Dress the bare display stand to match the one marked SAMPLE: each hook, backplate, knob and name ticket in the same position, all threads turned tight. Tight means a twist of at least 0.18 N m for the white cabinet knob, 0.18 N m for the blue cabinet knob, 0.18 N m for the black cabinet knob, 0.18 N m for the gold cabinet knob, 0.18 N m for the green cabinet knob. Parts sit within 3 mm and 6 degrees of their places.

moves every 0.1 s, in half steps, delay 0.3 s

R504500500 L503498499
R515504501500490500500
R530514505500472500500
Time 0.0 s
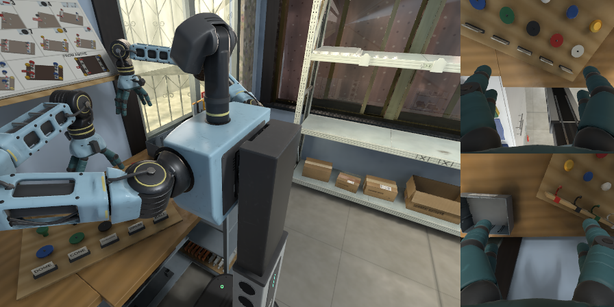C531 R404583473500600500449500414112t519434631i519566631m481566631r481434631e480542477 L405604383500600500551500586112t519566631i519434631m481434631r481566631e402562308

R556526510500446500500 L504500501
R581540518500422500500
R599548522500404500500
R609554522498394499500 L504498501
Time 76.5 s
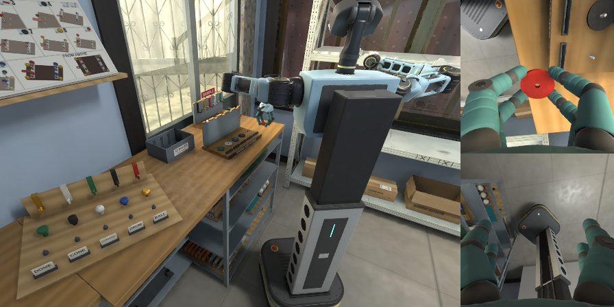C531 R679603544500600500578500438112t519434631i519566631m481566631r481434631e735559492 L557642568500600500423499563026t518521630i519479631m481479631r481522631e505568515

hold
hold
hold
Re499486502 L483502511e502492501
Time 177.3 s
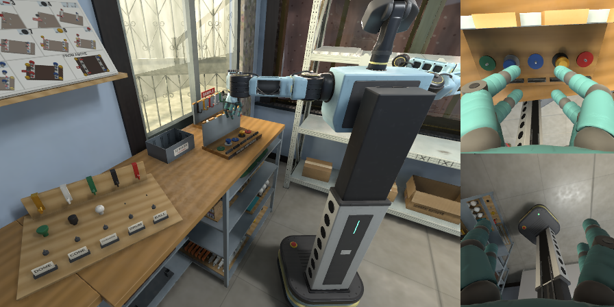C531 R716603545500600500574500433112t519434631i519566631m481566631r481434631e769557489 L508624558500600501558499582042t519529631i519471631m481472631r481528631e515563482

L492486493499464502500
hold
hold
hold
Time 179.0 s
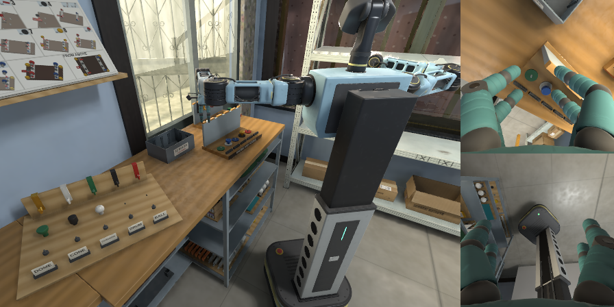C531 R679604544500600500582500443112t519434631i519566631m481566631r481434631e738557495 L467618527500600500489500599042t519529631i519471631m481472631r481528631e488562452

B477563547
B477563547
B477562547
B477561546
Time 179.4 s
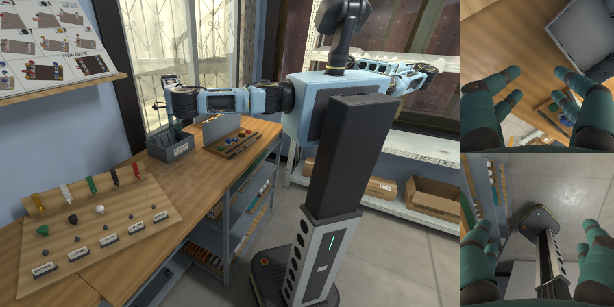C531 R642603537500600500589500455112t519434631i519566631m481566631r481434631e707557497 L434618492500600500476500597042t519529631i519471631m481472631r481528631e465562421

B478559544
B480556542
B481552539
B483548535
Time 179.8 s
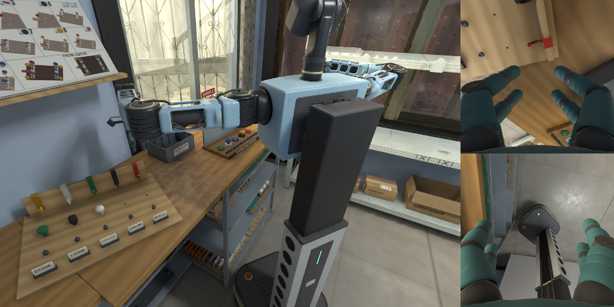C531 R603603525500600500595500468112t519434631i519566631m481566631r481434631e674557495 L404618450500600500463500593042t519529631i519471631m481472631r481528631e445562385

B485543531
B487536527
B489530523
B492524518
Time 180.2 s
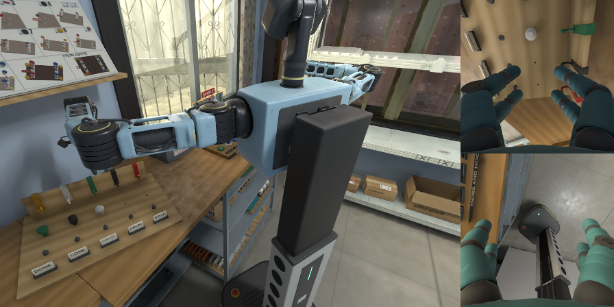C531 R573603510500600500598500479112t519434631i519566631m481566631r481434631e646557489 L384618412500600500452500588042t519529631i519471631m481472631r481528631e432562353

B495516512
B497509506
hold
hold
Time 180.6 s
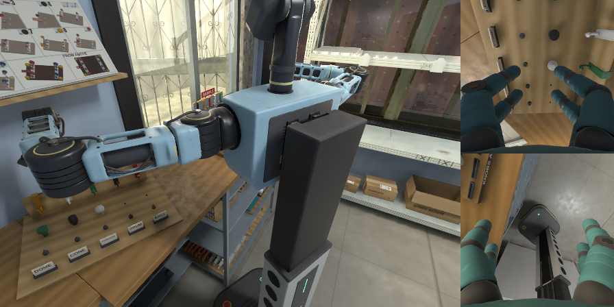C531 R556603500500600500599500486112t519434631i519566631m481566631r481434631e630557484 L374618389500600500446500584042t519529631i519471631m481472631r481528631e426562333

hold
hold
hold
hold
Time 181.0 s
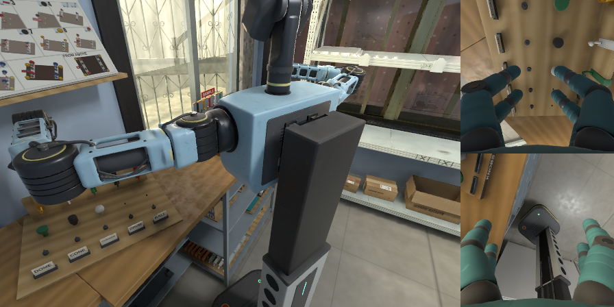C531 R553603498500600500599500487112t519434631i519566631m481566631r481434631e628557483 L373618385500600500445500583042t519529631i519471631m481472631r481528631e425562330

hold
hold
hold
L498514506i500502500m500502500r500499500
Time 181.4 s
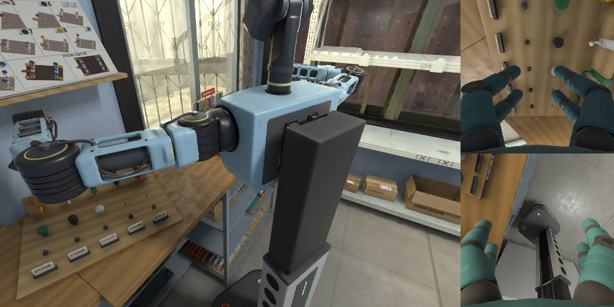C531 R553603498500600500599500487112t519434631i519566631m481566631r481434631e628557483 L373618385500600500445500583042t519529631i519471631m481472631r481528631e426562330

L492536510t500496500i500507499m500507499r500493499
L482562519500498500500i500504500m500504500r500497500
L477580526i500506499m500506499r500494499
L474594531t500492498i500513497m500513497r500488497
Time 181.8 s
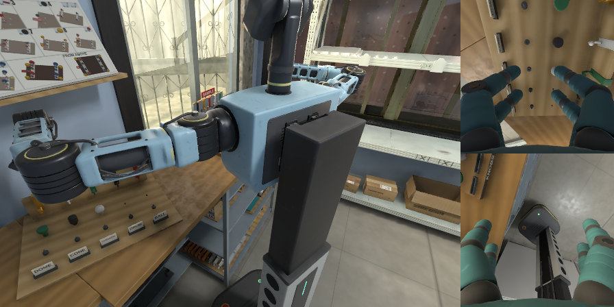C531 R553603498500600500599500487112t519434631i519566631m481566631r481434631e628557483 L373619386500600500445500583041t519529631i519471631m481472631r481528631e425562330

L473600533501498503500t500498500i500504500m500504500r500496500
L474602531501496503500t500501501i500497501m500496501r500504501
L476602529i500493502r500507502
L481596523
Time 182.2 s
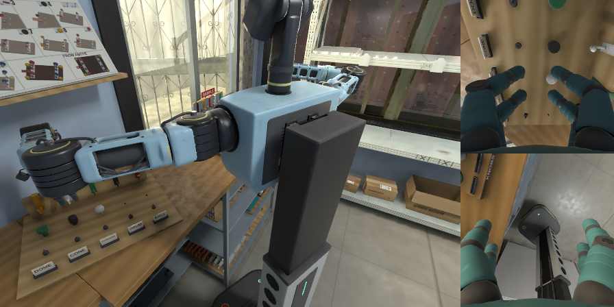C531 R553603498500600500599500487112t519434631i519566631m481566631r481434631e628557483 L368632390501600500444501583029t519524630i519479630m481479630r481521630e422565337

L488588515501498503500
L495568507
L499548502
L500526500
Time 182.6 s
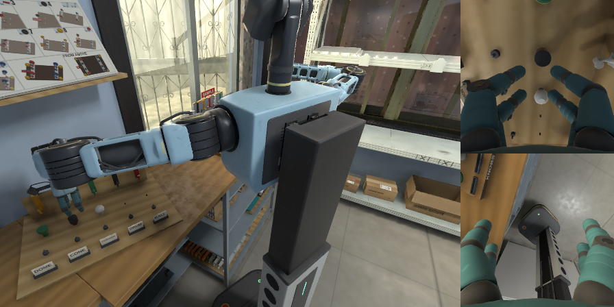C531 R553603498500600500599500487112t519434631i519566631m481566631r481434631e628557483 L364651395501600500443501582031t519524631i519477631m481477631r481523631e419571349

hold
hold
L503498499
hold
